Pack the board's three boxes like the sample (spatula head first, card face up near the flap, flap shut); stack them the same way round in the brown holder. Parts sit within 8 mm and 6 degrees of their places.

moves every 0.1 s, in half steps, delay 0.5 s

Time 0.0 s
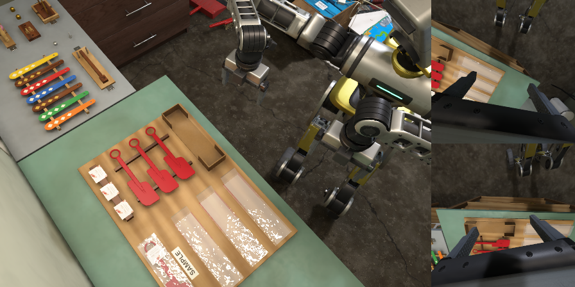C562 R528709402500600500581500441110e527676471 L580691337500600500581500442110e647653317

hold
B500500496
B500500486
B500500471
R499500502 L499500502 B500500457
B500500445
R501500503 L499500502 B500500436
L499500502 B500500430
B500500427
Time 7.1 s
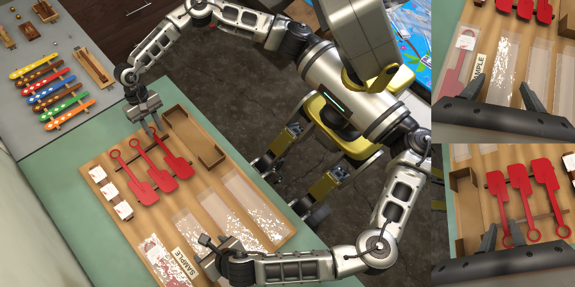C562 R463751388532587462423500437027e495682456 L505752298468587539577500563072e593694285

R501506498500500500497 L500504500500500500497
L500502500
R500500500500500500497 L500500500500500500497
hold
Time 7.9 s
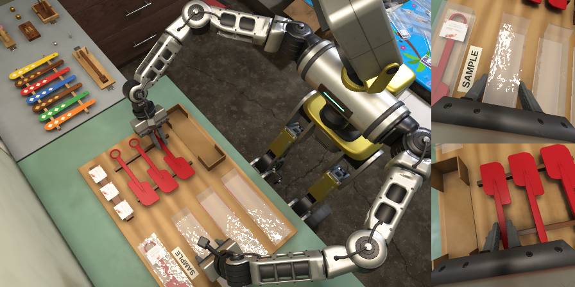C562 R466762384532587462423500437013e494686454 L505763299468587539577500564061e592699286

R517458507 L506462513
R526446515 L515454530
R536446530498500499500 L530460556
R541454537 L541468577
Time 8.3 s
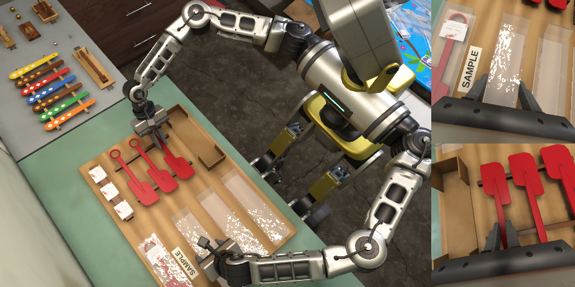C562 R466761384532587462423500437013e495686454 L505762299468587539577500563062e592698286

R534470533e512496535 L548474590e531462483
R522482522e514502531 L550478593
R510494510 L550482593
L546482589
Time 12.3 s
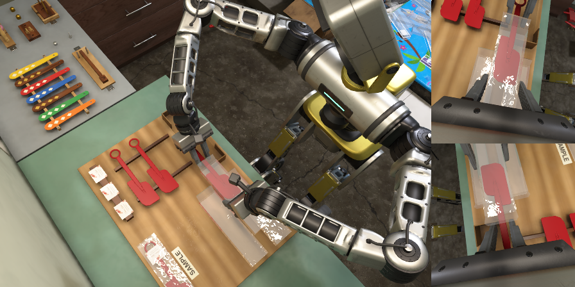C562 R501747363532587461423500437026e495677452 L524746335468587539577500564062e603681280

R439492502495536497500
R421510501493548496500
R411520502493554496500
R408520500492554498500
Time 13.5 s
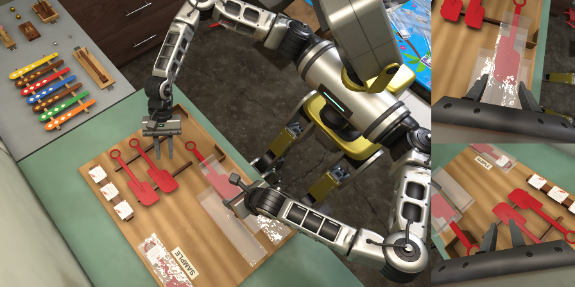C562 R466743364499580440400500503047e497677458 L524746335468587539577500564062e603681280

R414518501493552505500e489518459
R421518501494548506500e490514453
R440512500496536507500
R462506499497524505500
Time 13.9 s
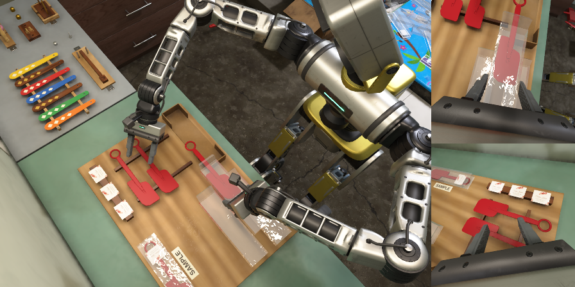C562 R446747364473576441409500542061e495681454 L524746335468587539577500564062e603681280

R481502501499512502500
R494502499500504500500
hold
R500500500
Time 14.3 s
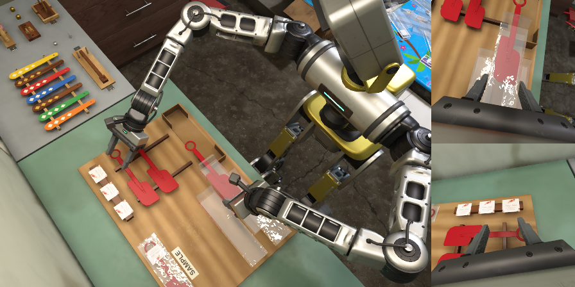C562 R428751364450572451430500572061e493684446 L524746335468587539577500564062e603681280

R500500500
R496506495
R490516490
R484526484
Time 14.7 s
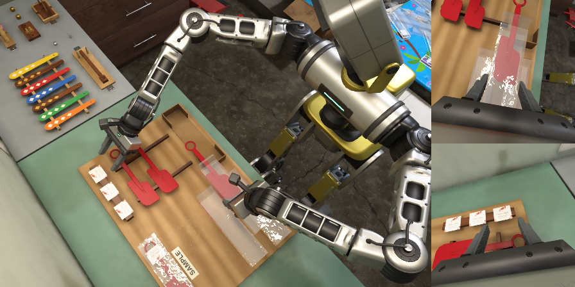C562 R425752364445571455436500577061e493685444 L524746335468587539577500564062e603681280

R479532481
R479530481
R483522486
R491514492
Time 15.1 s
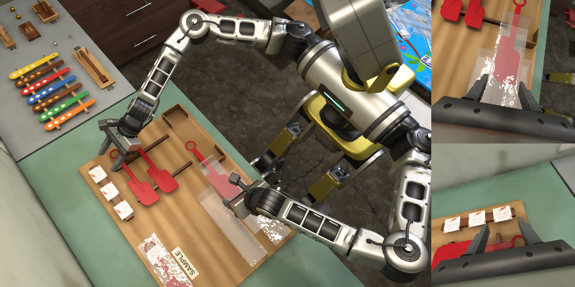C562 R424754363446571455436500577061e493686442 L524746335468587539577500564062e603681280

R495506497
hold
hold
hold
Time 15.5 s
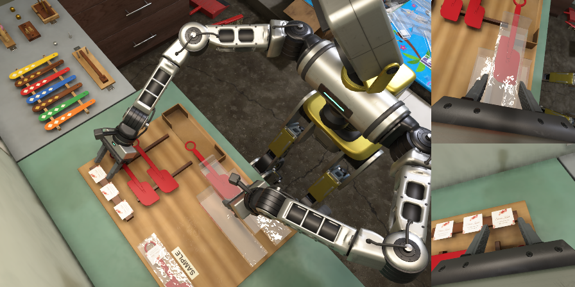C562 R419760360446571455436500577061e492691434 L524746335468587539577500564062e603681280

R500502500500500500487
hold
hold
hold
hold
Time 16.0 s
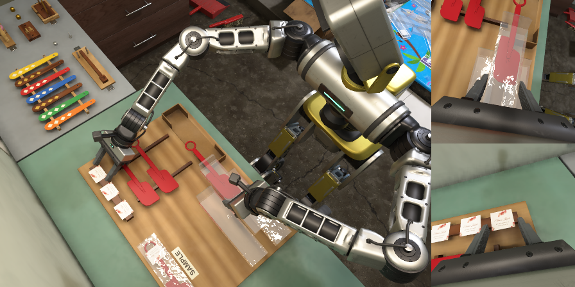C562 R419760359445571455436500577061e492692434 L524746335468587539577500564062e603681280

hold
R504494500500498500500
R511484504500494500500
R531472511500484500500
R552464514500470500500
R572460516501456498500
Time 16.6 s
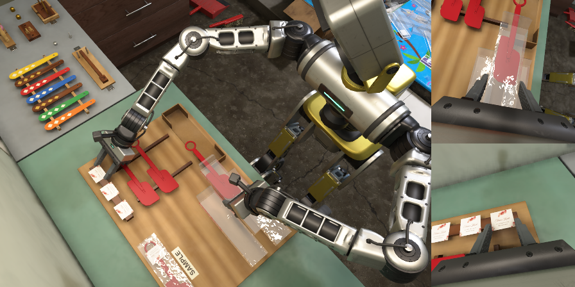C562 R419760359445571455436500577049e492692434 L524746335468587539577500564062e603681280

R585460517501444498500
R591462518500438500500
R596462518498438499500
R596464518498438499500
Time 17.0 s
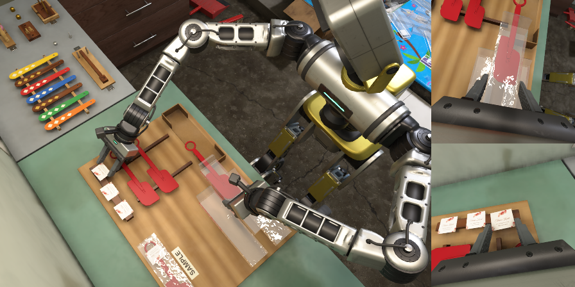C562 R427754362453571447425500566049e493689442 L524746335468587539577500563062e603681280

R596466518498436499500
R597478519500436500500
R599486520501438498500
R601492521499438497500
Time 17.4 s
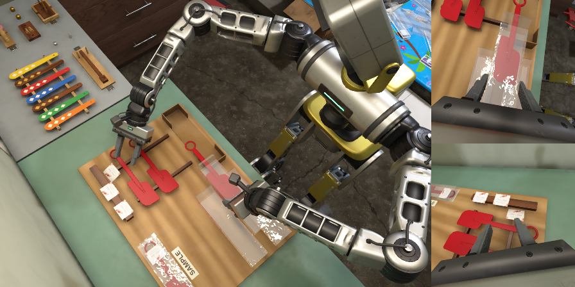C562 R444747365476571434406500533048e496689459 L524746335468587539577500564062e603681280

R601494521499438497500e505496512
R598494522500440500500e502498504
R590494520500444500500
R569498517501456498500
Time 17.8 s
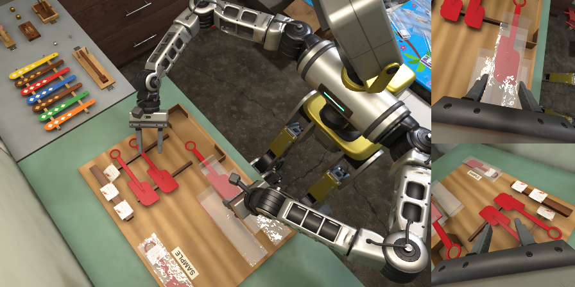C562 R465742369508571430401499488048e499691467 L524746335468587539577500564062e603681280

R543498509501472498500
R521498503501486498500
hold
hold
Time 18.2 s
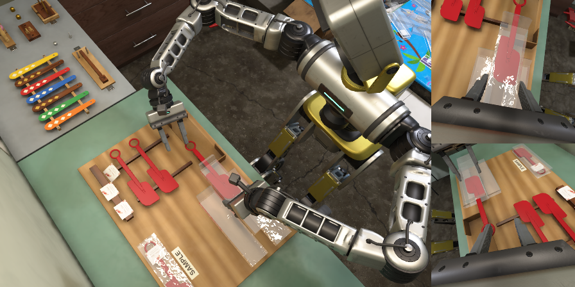C562 R485740374537571440415500447048e500692469 L524746335468587539577500564062e603681280

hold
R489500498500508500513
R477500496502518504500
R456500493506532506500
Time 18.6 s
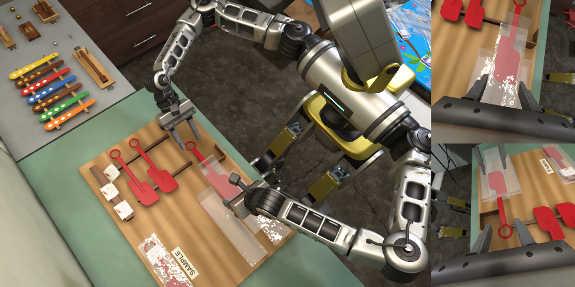C562 R491740375545571446423501436048e499692468 L524746335468587539577500564062e603681280

R438502487509542505500
R427504486511550504500
R424506484513554505500e495482488 Le500500500
R423510486513554505500e492480482
R423514486514554504500
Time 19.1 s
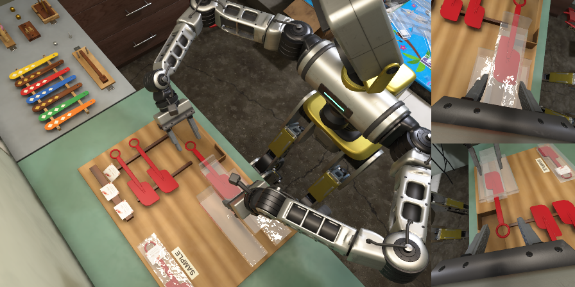C562 R486740374536573442415500447061e500691469 L524746335468587539577500564062e603681280

R423520486513556501500
R426522485513556501500
R426522485514556499500
R426522485514556496500
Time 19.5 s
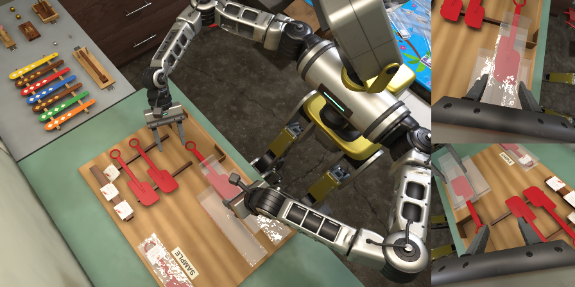C562 R472741371514578439402500478061e499688467 L524746335468587539577500564062e603681280

R425522487514556496500
R425522487512554495500
R429520487510552494500
R435520488510548494500
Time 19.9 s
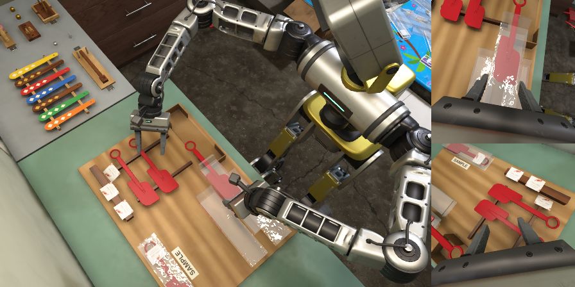C562 R456745368490584447402500518061e495686457 L524746335468587539577500564062e603681280

R452516491507536495500
R471512495505524496500
R485504498
R496502500501504498500
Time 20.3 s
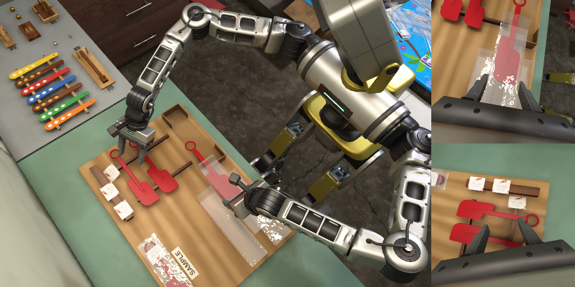C562 R439750365475589462417500556061e493685442 L524746335468587539577500564062e603681280

hold
hold
R500508496503498502500
R497516494505498503500
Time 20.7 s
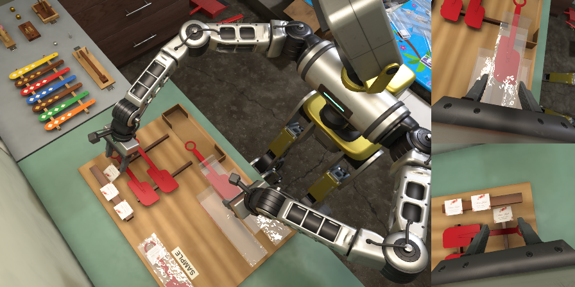C562 R430753363470592474433499574061e493687431 L524746335468587539577500564062e603681280

R494530490505498503500
R493536489505500503500
R494534490
R494526494
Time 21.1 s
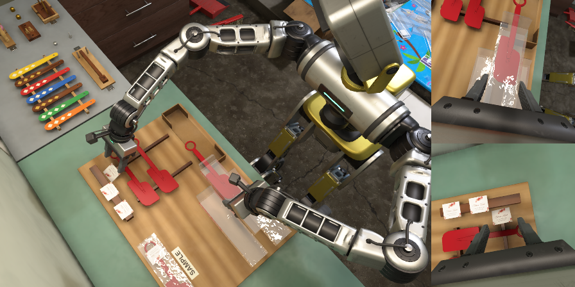C562 R430753363471592474433499574061e493687430 L524746335468587539577500564062e603681280

R497516498
hold
R500502500
R500502500500500500487
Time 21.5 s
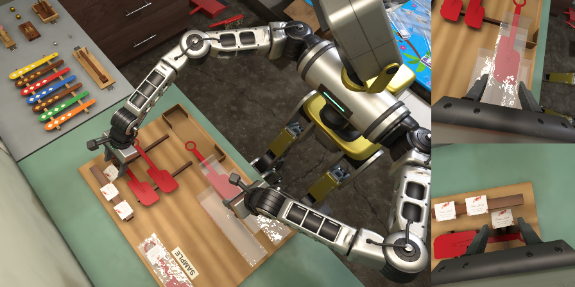C562 R429759361469592478432495574061e493691424 L524746335468587539577500564062e603681280

hold
hold
hold
hold
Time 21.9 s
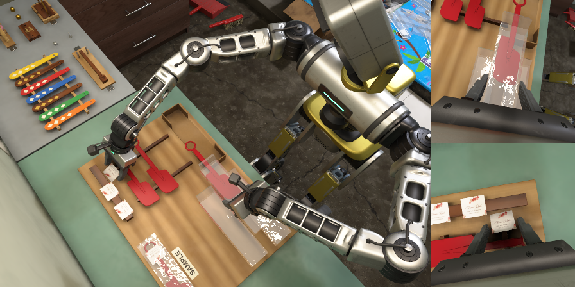C562 R428762361469592478433495574061e494693423 L524746335468587539577500564062e603681280

hold
R502494501
R503484502500496500500
R512472503499488502500
R528466504496480502500e494466547 Le500502500
R547464511493468505500
R563464515488456505500
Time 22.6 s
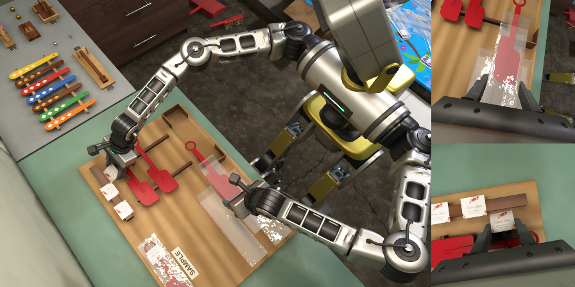C562 R428762361469592478433495574049e494693424 L524746335468587539577500564062e603681280

R572464516486450504500
R574464515486446504500
R575466513486444504500
R574466515486446501500
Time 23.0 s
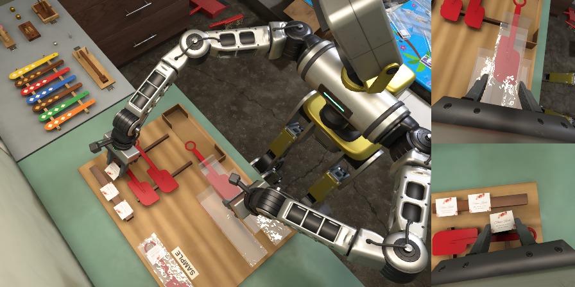C562 R434755362470591471422495563049e492687434 L524746335468587539577500564062e603682280

R576472516487446499500
R579478515485444498500
R581486516486444496500
R581490516486446496500
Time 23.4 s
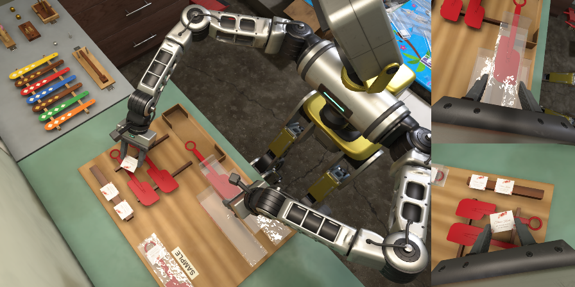C562 R448749365480587455406497534049e494685453 L524746335468587539577500564062e603682280

R581494516487446495500
R581494516488446493500
R578496517489448491500e504506509
R570496515489454491500
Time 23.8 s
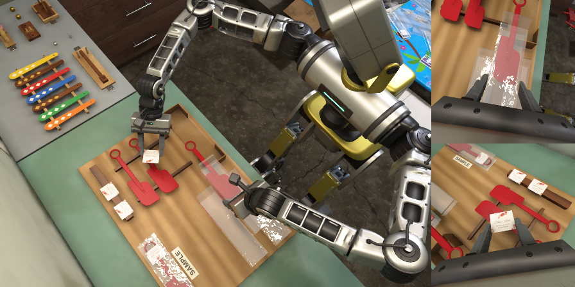C562 R465743368502581442400498495049e498688464 L524746335468587539577500564062e603682280

R551496511492464493500
R533498507496476495500
R517498503
R506500501
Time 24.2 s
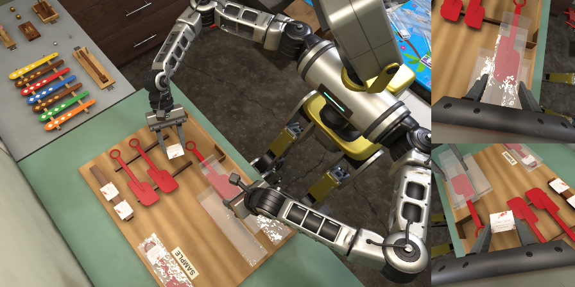C562 R482742372528575441410499456049e499691468 L524746335468587539577500564062e603681280

R500500500500500500500
hold
R500502500
R503508499
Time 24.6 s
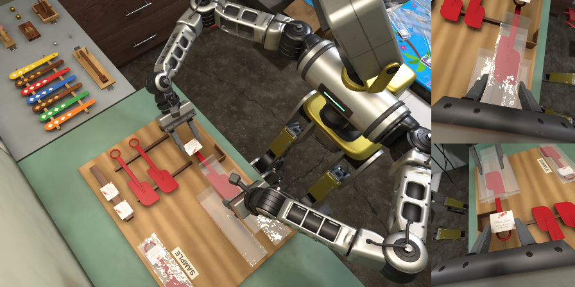C562 R492741374545571445423500437049e499692468 L524746335468587539577500564062e603681280

R504516498
R506522494
R506526494
R505522496
R502514497
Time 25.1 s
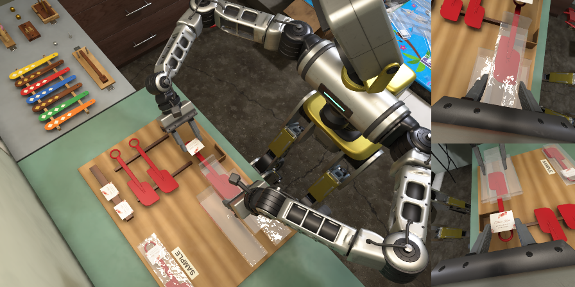C562 R492742374545571445423500437049e499692468 L524746335468587539577500564062e603681280

hold
R500502500500500500510
R500500500
hold
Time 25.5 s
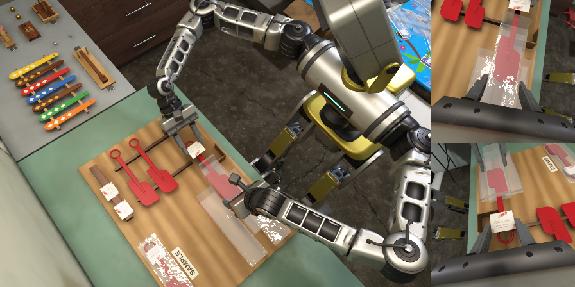C562 R493746373545571445423500437049e499694467 L524746335468587539577500564062e603681280

hold
hold
hold
R492502509
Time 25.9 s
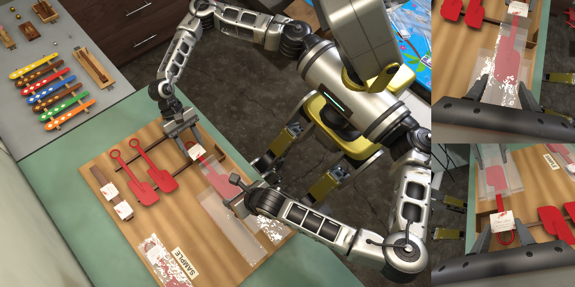C562 R494747373545571445423500437059e499694467 L524746335468587539577500564062e603681280

R485504519
R472506532
R465508540
R468508535
R479508525
R490504513
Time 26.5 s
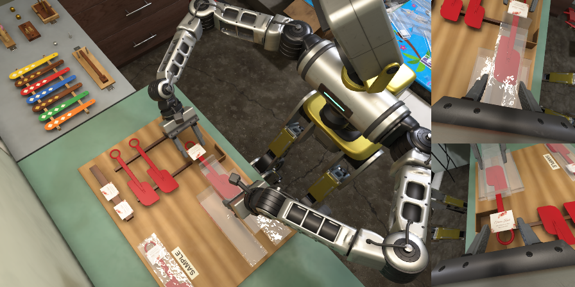C562 R492747374545571445423500437059e499694468 L524746335468587539577500564062e603681280

hold
hold
R498500499500500500460
R498500499500500500460
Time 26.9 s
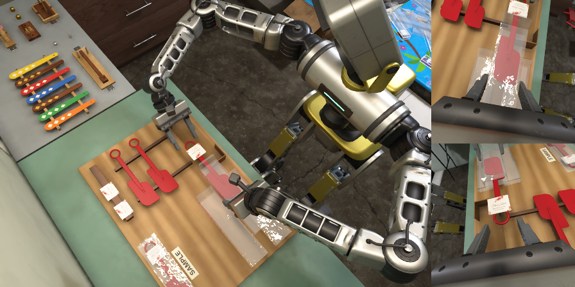C562 R486749381545571445423500437059e500695470 L524746335468587539577500564062e603681280

R500500500500500500460
R500500500500500500488
R500500500
R502500497
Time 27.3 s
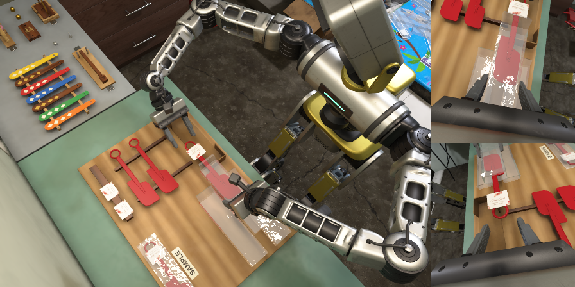C562 R485749382545571445423500437057e501695470 L524746335468587539577500564062e603681280

R506500494
R509500489
R514500483
R522500474
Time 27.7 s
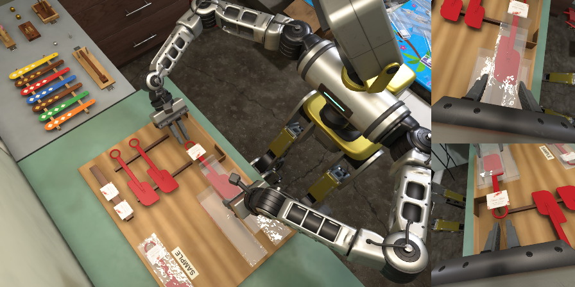C562 R485749382545571445423500437014e500695470 L524746335468587539577500564062e603681280

R530500464e491494483
R537500456
R540500451501500503500
R541500450502500504500
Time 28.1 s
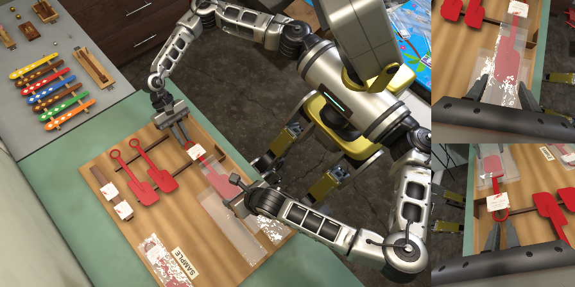C562 R487749380545571445423500437014e500695469 L524746335468587539577500564062e603681280

R539498453503500502486
R535496460505500503500
R529496466504500505500
R521496475
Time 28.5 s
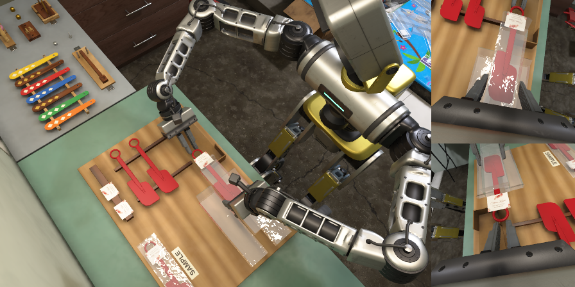C562 R495749371545571446423500436014e498694465 L524746335468587539577500564062e603682280

R514498483
R509498489
R506498494
R504500498
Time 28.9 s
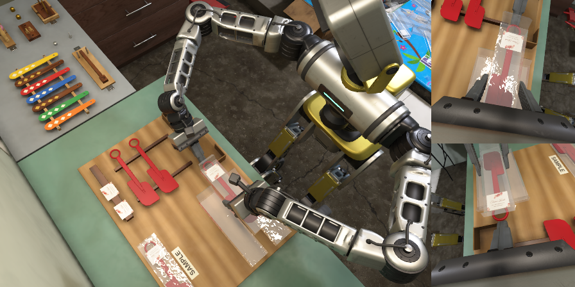C562 R502749362543574448423500436000e496693459 L524746335468587539577500564061e603682280

hold
hold
R489500515503500502500 L499498502502500501505
R477496528509500505500
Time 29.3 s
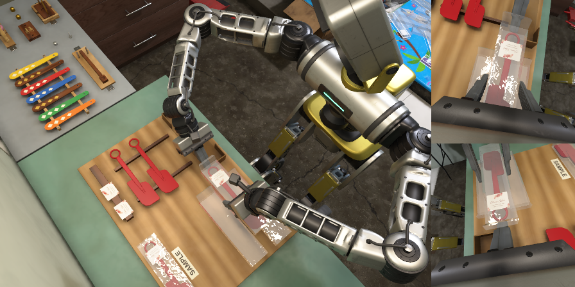C562 R504748359542574448423500436000e495693457 L524746335469587538577500564062e603682280

R473482531515500513500 L500500500
R480464523521500519500e499458497
R492452509525500521500e496446479
R507450492526500519500e493450464
R523464472522500517500e491460444
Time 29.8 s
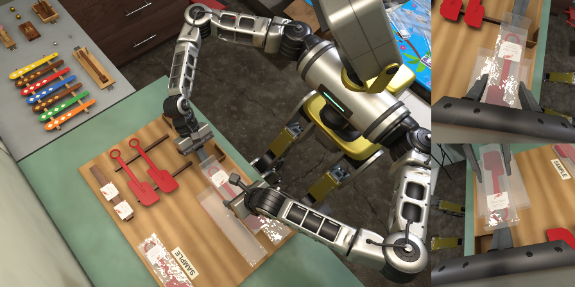C562 R503748361542576450423500436000e496692458 L524746335468587539577500563061e603682280

R533478459519500515500
R535502460513500510500
R528518468506500506500
R512526486
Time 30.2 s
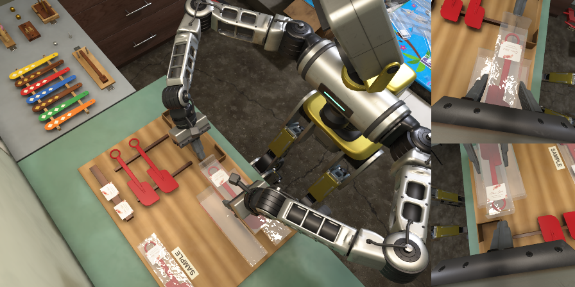C562 R500740365531587462423499436000e495683455 L524746335468587539577500563061e603682280

R496524507
R481518521
R476510530
R475510532503500502500
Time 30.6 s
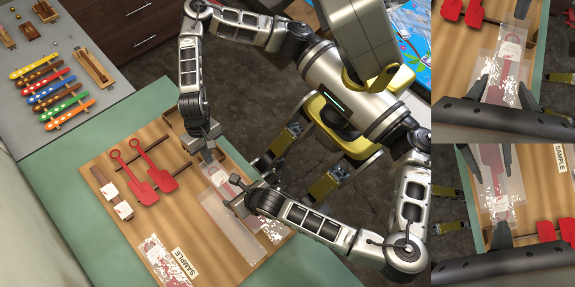C562 R506737357522594473423500437000e493678442 L524746335468587539577500564061e603681280

R478512526507500504500
R488520514513500510500
R495526504515500513500
R504530498519500515500
